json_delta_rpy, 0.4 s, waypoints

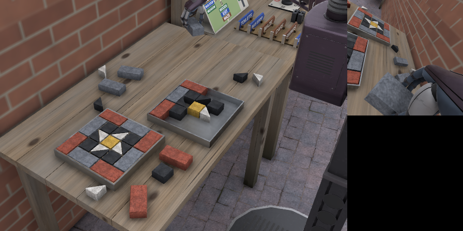R 624 -237 233, 0 1 -100, 57 82 1, 45, tips 12 10 105, 20 67 105, 5 67 106, -8 35 47, -18 35 43. Base. Camera -127 1018 1002, 42 -63 -65, -83 -56 0

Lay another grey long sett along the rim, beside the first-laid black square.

{"arm": {"position": {"x": -117.6, "y": 77.6, "z": -75.8}, "rotation": {"roll": -0.2, "pitch": -0.2, "yaw": 19.8}, "grip": 0.38, "thumb": {"thumb_x": 1.6, "thumb_y": 19.0, "thumb_z": -3.0}, "index": {"index_x": -0.5, "index_y": -8.9, "index_z": -1.2}, "middle": {"middle_x": -0.1, "middle_y": -9.5, "middle_z": -2.3}, "ring": {"ring_x": -0.1, "ring_y": -0.8, "ring_z": 0.5}, "little": {"little_x": 0.5, "little_y": -0.8, "little_z": 0.6}}, "base": {"forward": 0.1, "left": 0.1, "turn_left": 0.0}}
